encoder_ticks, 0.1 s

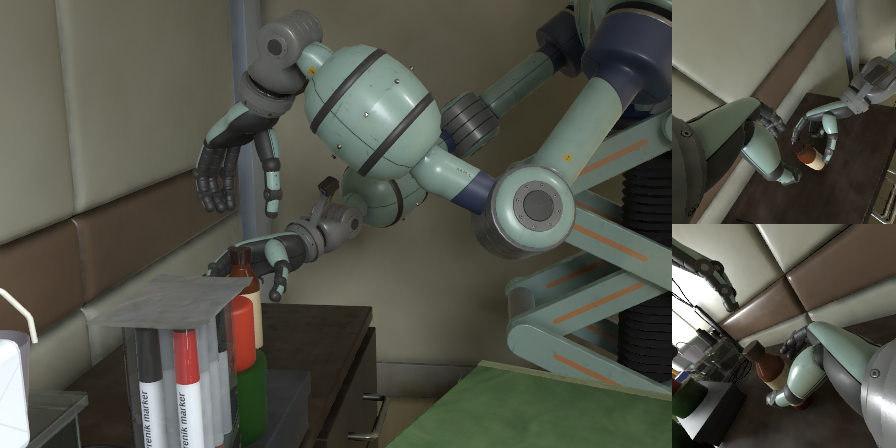R joints 53 -15 -83 38 48 1 81, 578 316 86, -9 92 -37, 100 10 0, 67, tips 15 6 125, 24 88 125, 7 87 125, -10 41 63. L joints 31 28 6 101 47 -100 -23, 558 343 210, -1 0 -100, -86 52 1, 67, tips 15 -6 124, 21 -89 126, 4 -87 125, -12 -88 122. Torso joints 60. Camera 256 1283 391, 20 -96 -21, -98 -19 -3
2647,1879,1108,2481,2599,2060,2971,67,15,6,125,24,88,125,7,87,125,-10,41,63,2398,2368,2118,3200,2584,908,1791,67,15,-6,124,21,-89,126,4,-87,125,-12,-88,122,60

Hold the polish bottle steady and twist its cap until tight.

2611,1947,1195,2599,2553,1994,2933,81,15,-1,125,24,94,125,7,95,125,-10,40,66,2390,2373,2133,3240,2567,889,1844,66,15,-6,124,21,-87,125,4,-87,125,-12,-88,122,60
